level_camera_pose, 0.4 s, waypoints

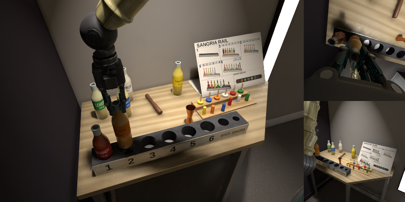R -136 353 441, -1 100 1, 96 1 27, 25. Camera 623, -4 61 79, 100 6 0
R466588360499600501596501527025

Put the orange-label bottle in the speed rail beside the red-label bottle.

R468588358499600501596501527000
